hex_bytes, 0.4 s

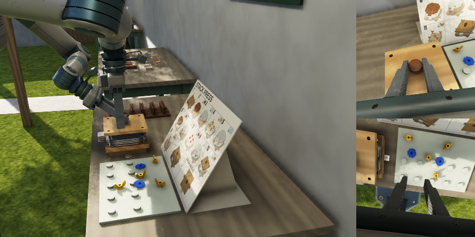R -193 403 983, 0 100 0, 21 0 -98, 40. L -214 471 1193, 76 64 9, 12 0 -99, 31. Base. Camera 596, -1 37 93, 100 2 0

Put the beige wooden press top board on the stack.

800800800800800800B0F7D87FF826800800800CE0800800800
